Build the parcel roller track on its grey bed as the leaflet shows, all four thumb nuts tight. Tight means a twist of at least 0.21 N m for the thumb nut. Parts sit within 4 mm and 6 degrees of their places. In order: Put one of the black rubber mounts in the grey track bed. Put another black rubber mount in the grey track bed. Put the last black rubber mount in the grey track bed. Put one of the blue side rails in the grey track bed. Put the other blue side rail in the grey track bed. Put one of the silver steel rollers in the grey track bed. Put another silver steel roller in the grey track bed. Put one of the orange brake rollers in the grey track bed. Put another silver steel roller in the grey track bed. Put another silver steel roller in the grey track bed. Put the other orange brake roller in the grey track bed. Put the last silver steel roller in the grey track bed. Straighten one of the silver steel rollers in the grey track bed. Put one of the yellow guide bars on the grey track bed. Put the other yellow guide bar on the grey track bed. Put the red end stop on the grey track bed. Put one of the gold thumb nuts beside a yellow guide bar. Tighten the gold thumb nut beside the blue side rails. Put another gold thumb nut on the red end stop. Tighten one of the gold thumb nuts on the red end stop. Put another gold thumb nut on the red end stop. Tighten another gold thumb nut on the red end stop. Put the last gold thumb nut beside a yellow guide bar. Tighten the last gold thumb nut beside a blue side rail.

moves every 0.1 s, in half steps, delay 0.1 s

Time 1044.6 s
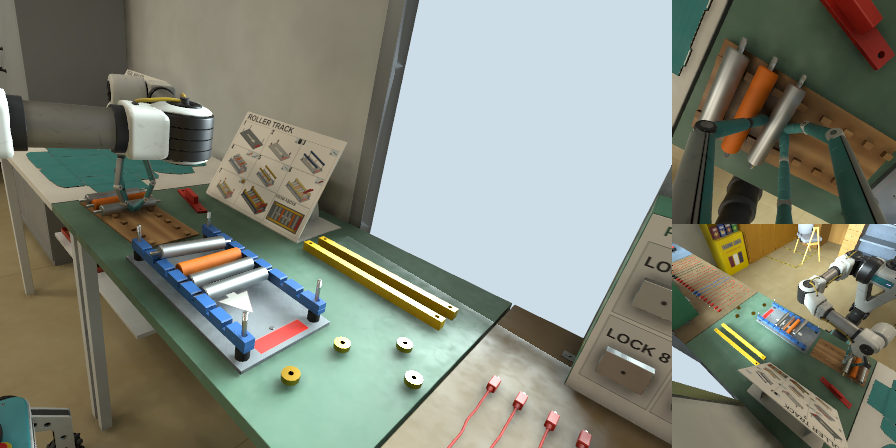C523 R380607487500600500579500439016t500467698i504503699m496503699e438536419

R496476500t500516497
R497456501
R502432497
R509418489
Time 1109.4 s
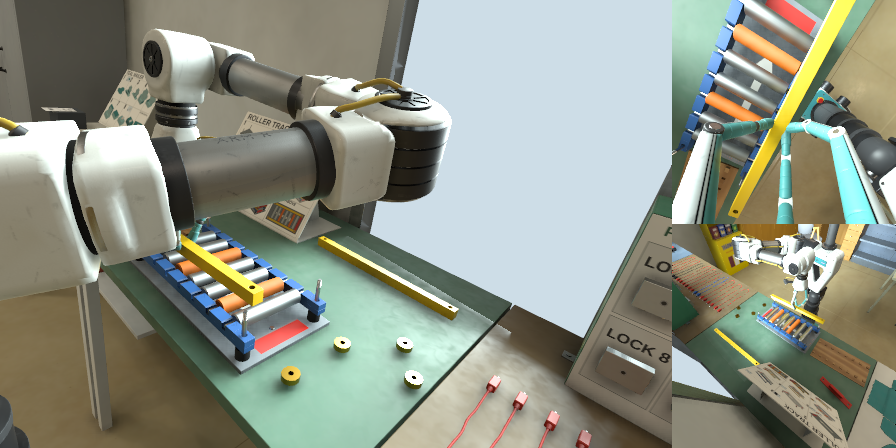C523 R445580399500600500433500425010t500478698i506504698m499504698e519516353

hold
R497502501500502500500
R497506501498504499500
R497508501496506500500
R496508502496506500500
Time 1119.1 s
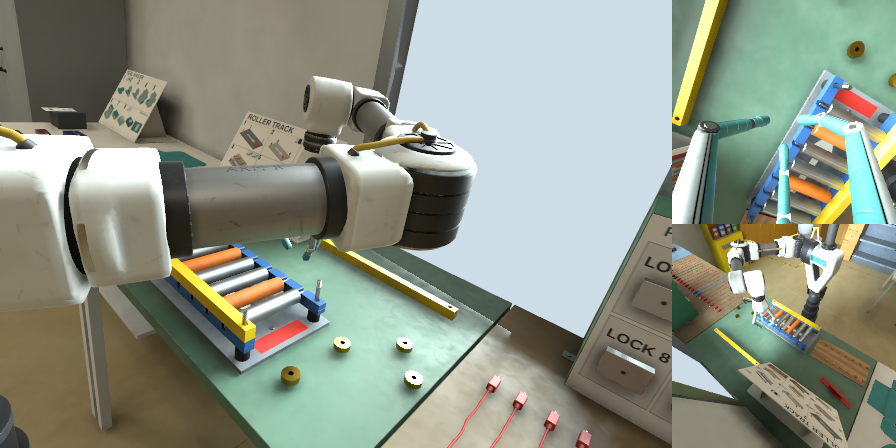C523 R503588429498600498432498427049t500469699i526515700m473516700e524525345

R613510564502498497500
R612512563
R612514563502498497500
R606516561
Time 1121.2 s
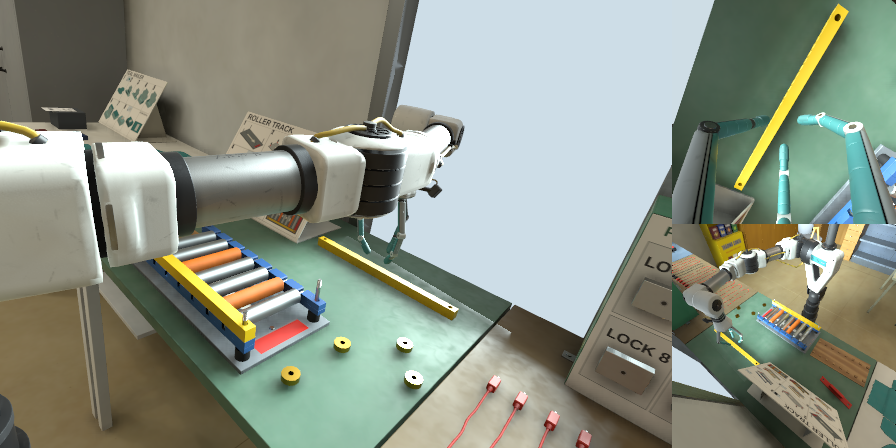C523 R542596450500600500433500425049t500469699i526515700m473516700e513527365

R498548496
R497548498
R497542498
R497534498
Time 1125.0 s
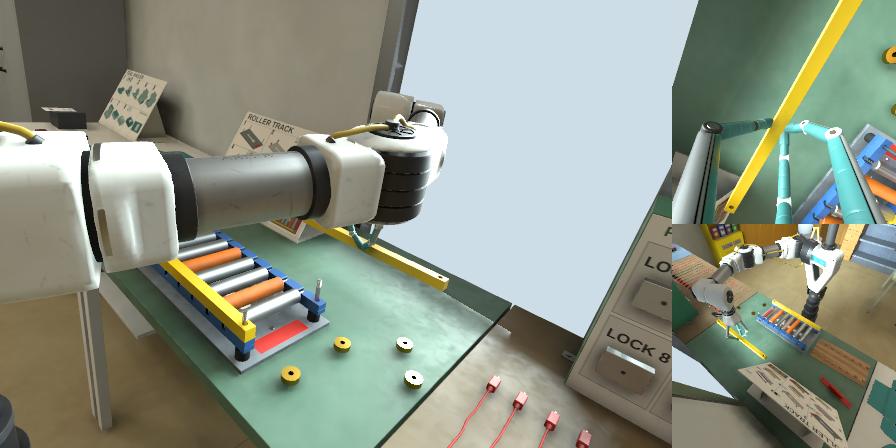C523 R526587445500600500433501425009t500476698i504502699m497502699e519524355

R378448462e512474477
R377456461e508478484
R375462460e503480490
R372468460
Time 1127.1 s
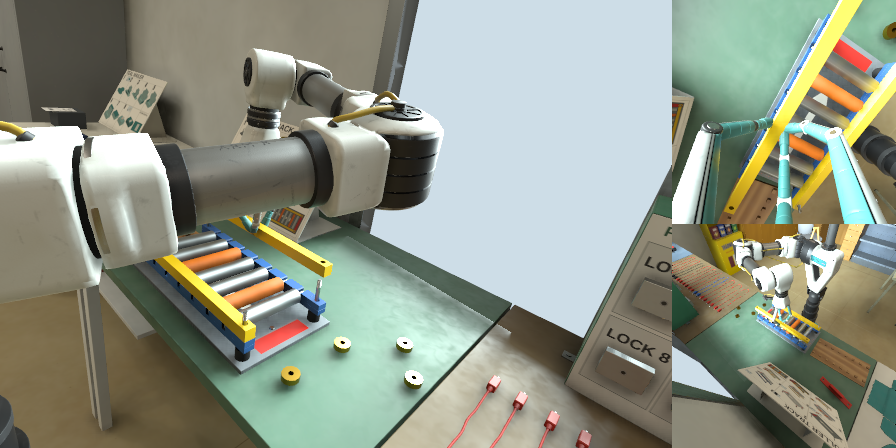C523 R471582429498600497432497427009t500476698i504502699m497502699e518520356

R497512501
R496512500
R497512501
R497510501
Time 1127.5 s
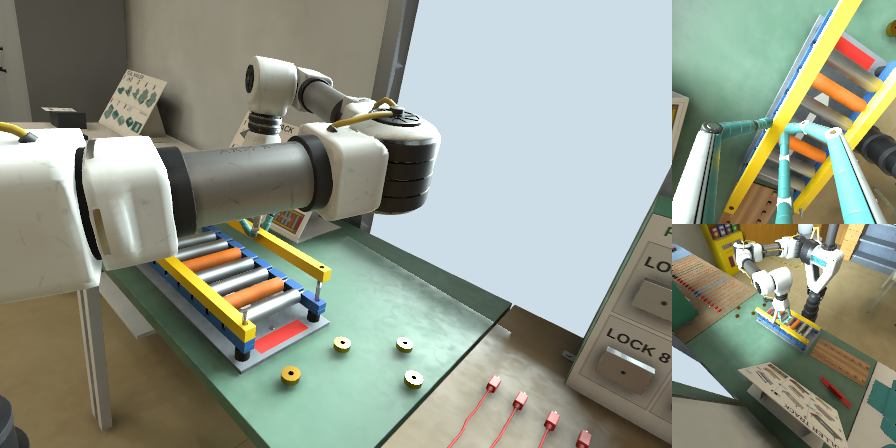C523 R471585429498600497432496427009t500476698i504502699m497502699e518521356

R498510499
R498508499
R497506501
hold
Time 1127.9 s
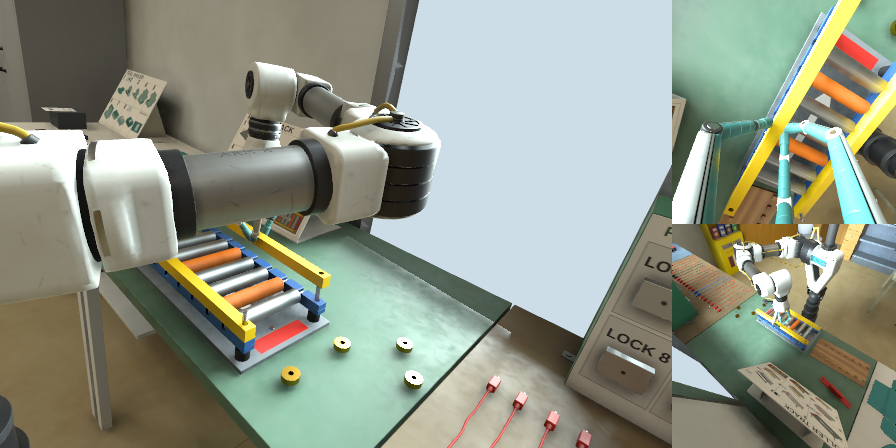C523 R471587429498600497432496427009t500476698i504502699m497503699e519522356

hold
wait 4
R497498498
R496500495
hold
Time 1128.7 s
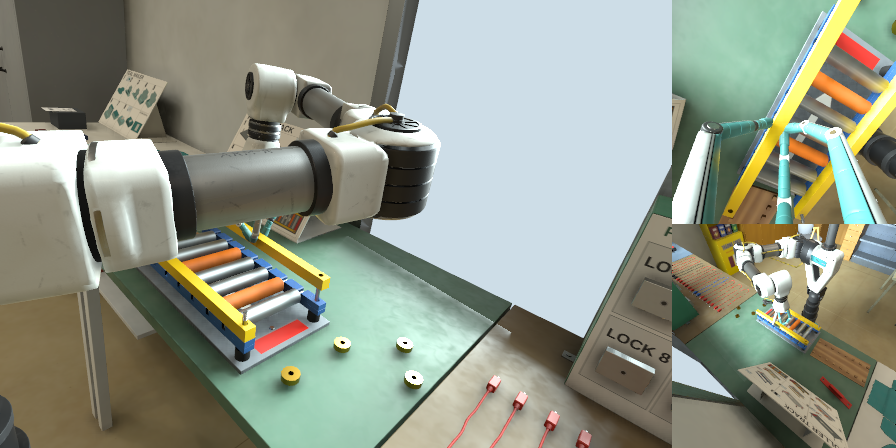C523 R471587429498600497432496427009t500476698i504502699m497502699e519523355

R497500498
hold
R499500502
hold
hold
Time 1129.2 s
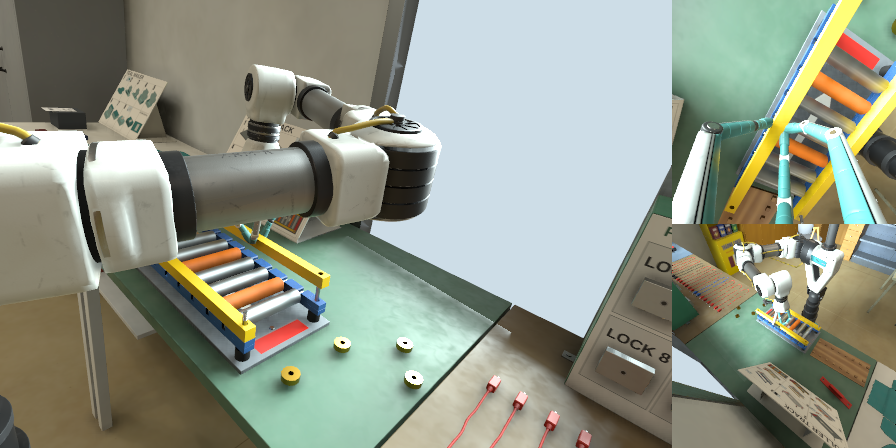C523 R471587429498600497432497427009t500476698i504502699m497503699e519523355

hold
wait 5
R496500500
R496508500500502500500
R496514500
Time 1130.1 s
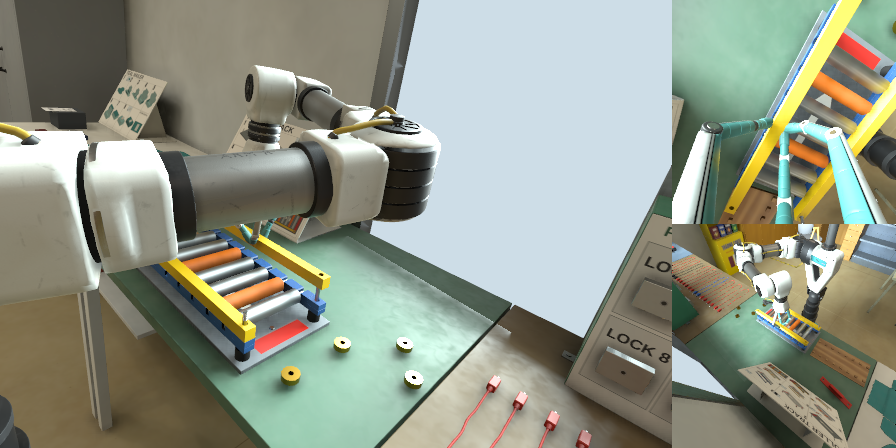C523 R471588429498600497432496427009t500476698i504502699m497502699e519523355

R497512501
R498504499
hold
hold
hold
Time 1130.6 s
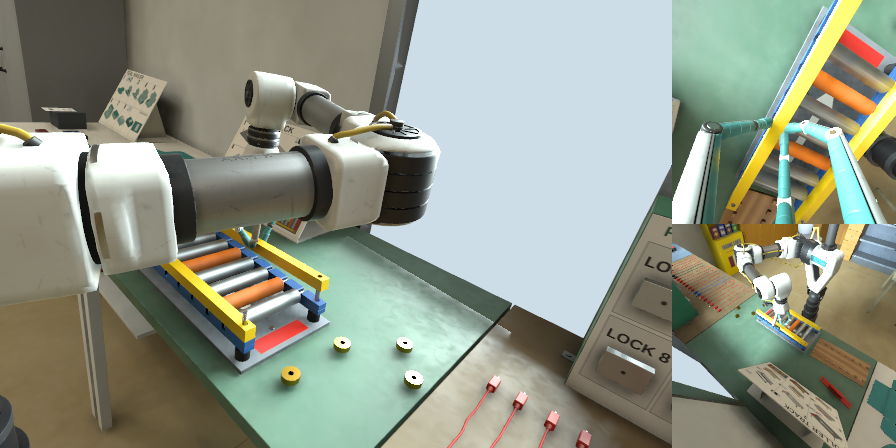C523 R471590429498600497432496427009t500476698i504502699m497502699e519524355

hold
hold
R497498501
R498500503
R498502503
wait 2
R496498500
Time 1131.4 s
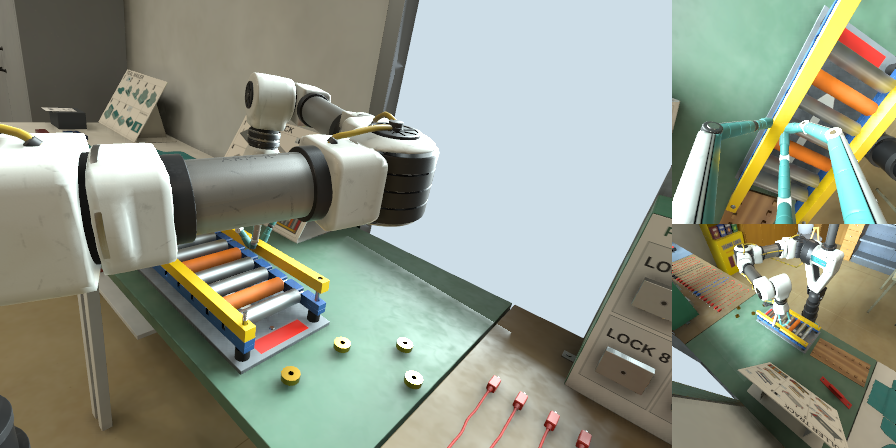C523 R471591429498600497432496427009t500476698i504503699m497503699e519525356

hold
hold
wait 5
R498508499502498501500
R499518497503498502500
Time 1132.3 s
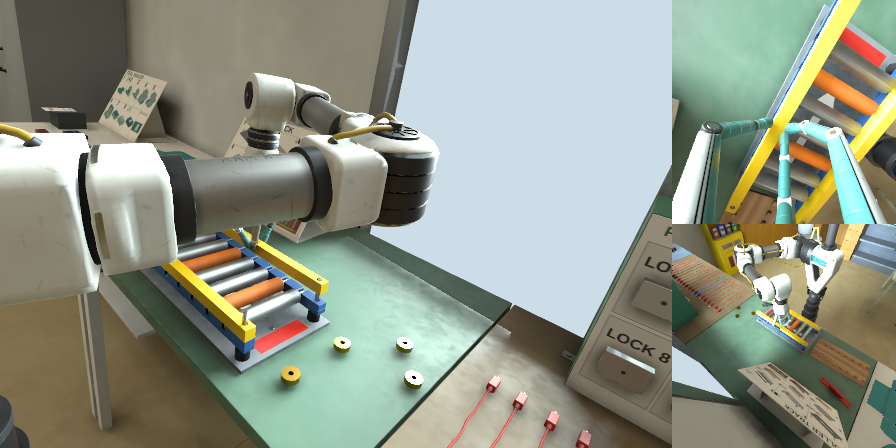C523 R471591429498600497432496427009t500476698i504503699m497503699e519525355

R499524497
R498518499
R496510500
hold
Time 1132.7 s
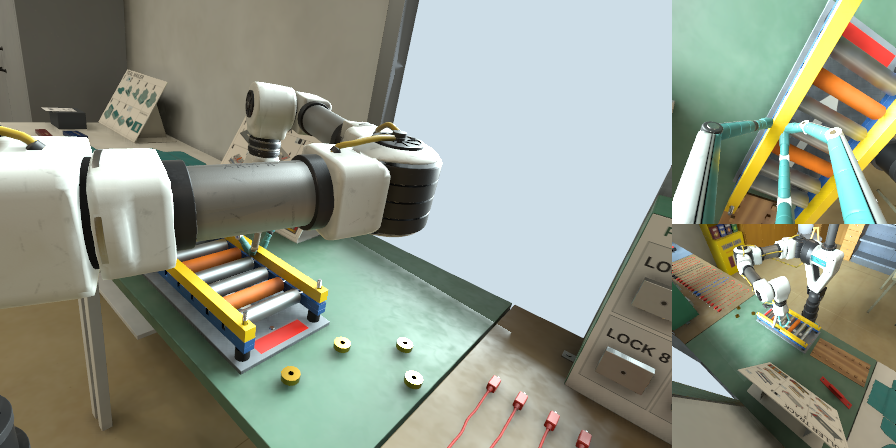C523 R471595429497600498432497426009t500476698i504503699m497503699e520527354

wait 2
Rt500523493i471483484m530482483
Rt500508498i490494496m511494495
Rt500499500i501500500m499500500
Rt500499500i501500500m499500500
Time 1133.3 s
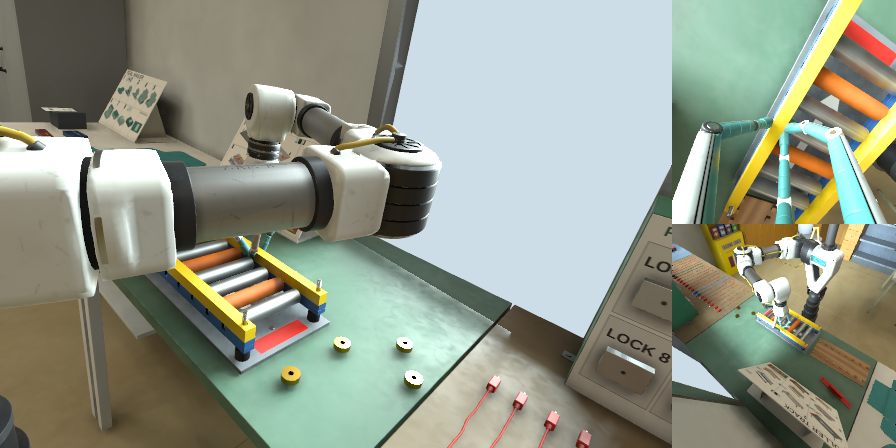C523 R471595429497600498432497427011t500475698i505503699m497503700e520528354

Rt500499500i501501500m499500500
Rt500499500i501501500m499501500
Rt500495500i506503499m494503499
Rt500486501i516508500m482509499
Rt500488501i518510500m479511499
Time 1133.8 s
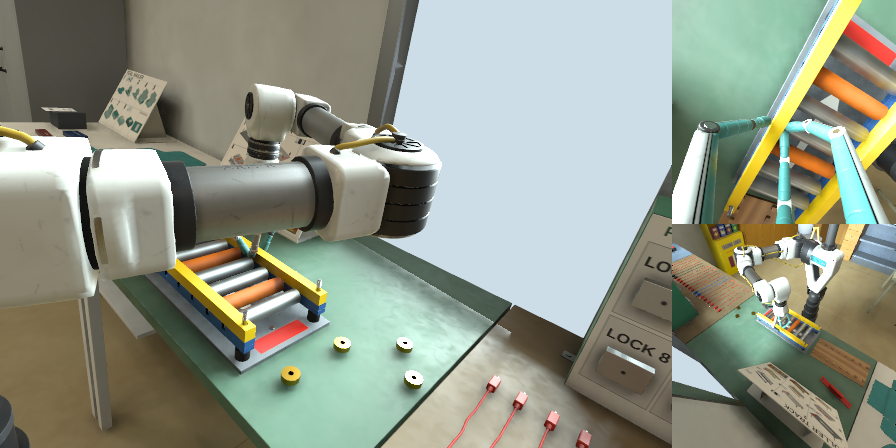C523 R471595429497600499432497426029t500467699i513507699m488508699e520527354

Rt500494500m485508500
Rt500502500m494503500
Rt500504500
Rt500504500
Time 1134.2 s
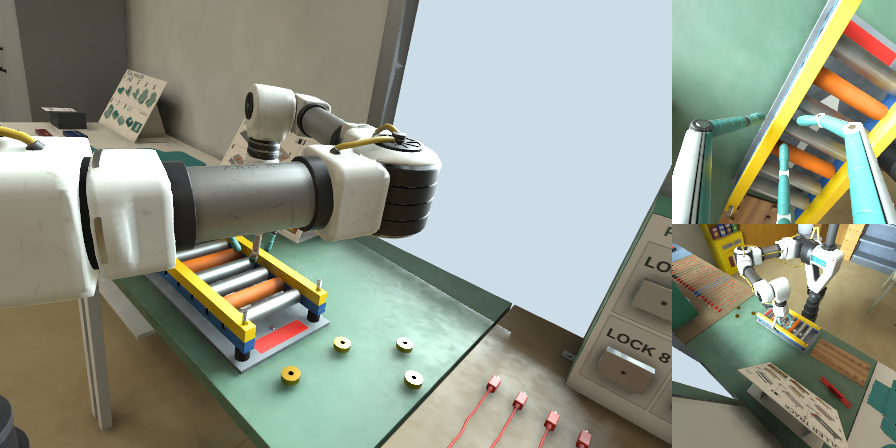C523 R471595429497600499432497426052t500463699i526515699m474515699e520527354

Rt500504500
Rt500504500
Rt500504500
Rt500504500
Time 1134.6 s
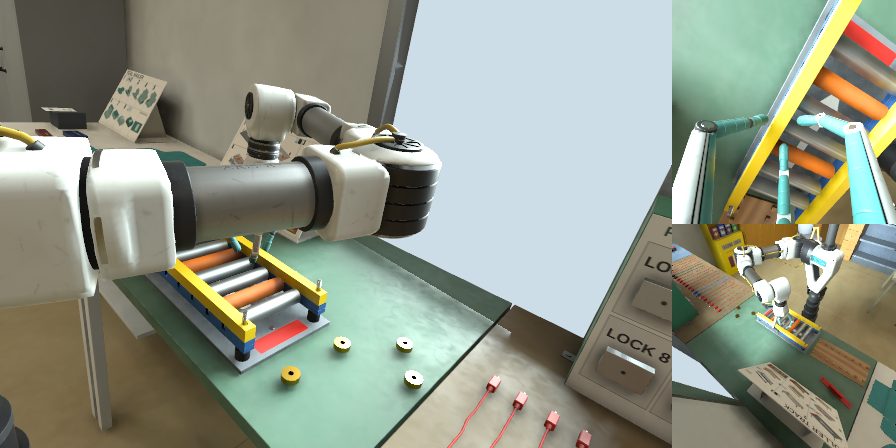C523 R471595429497600499432497426049t500468699i526515699m474515699e520527354

R497496501
R497480501
R497460501
R497442501
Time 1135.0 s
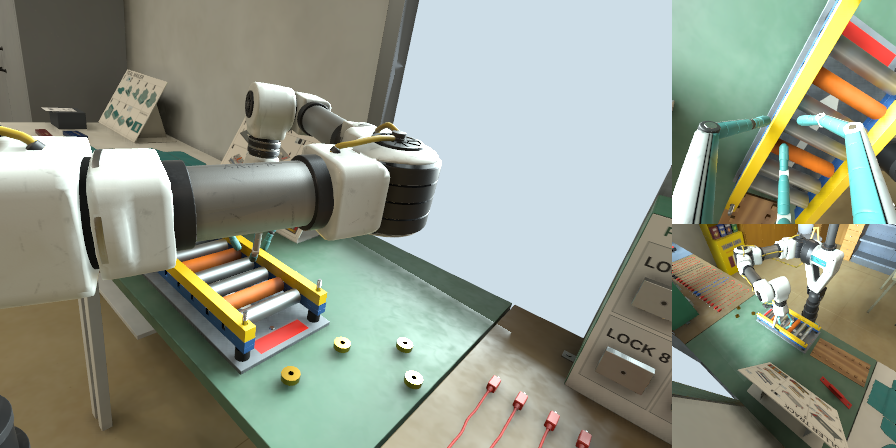C523 R471592429497600499432497426047t500470699i526515699m474515699e520526354

R497434498
R497440501
R496454500
R497474501
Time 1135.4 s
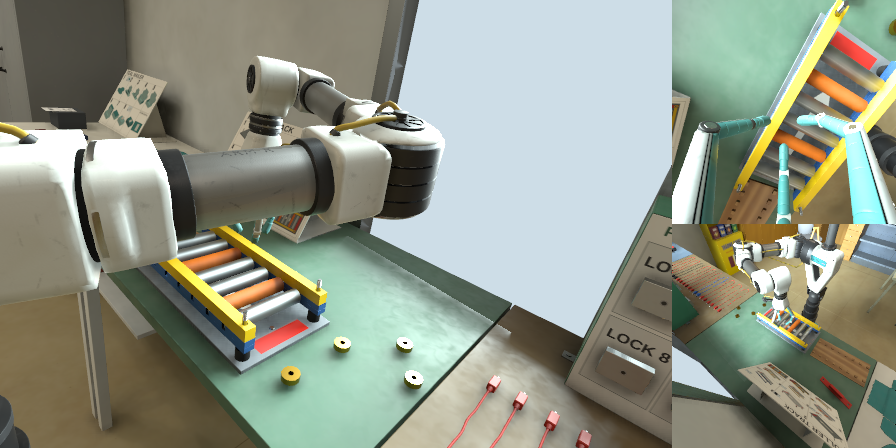C523 R471582429497600499432497427047t500470699i526515699m474515699e519521355

hold
hold
hold
hold
B498506500
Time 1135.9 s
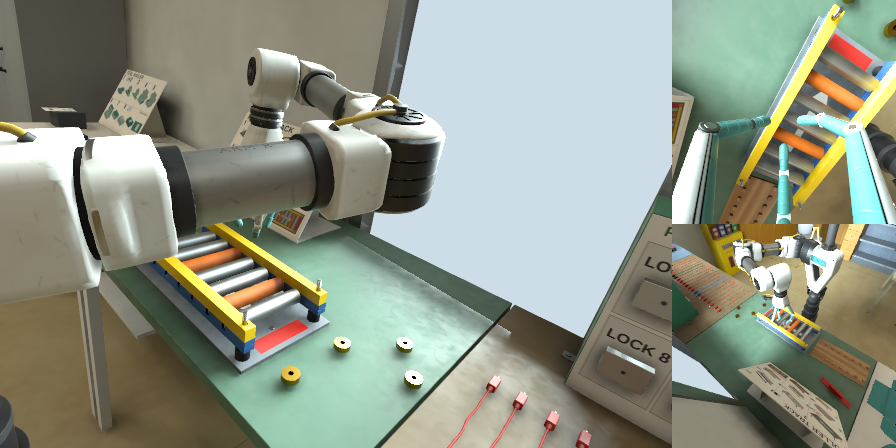C523 R471581429497600499432497426047t500470699i526515699m474515699e519520355

B495516500
B493528500
B490540500
B487549499
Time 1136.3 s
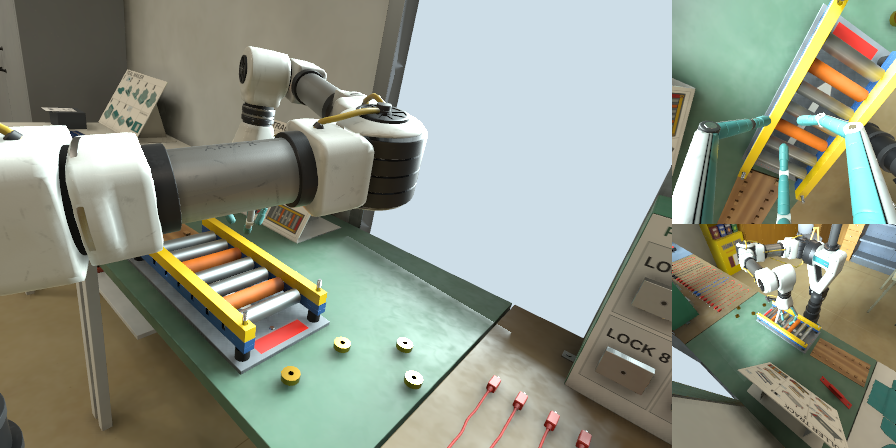C523 R463581434496600499432497426047t500470699i526515699m474515699e509520363

B485555499
B484559500
B483561500
B483561499
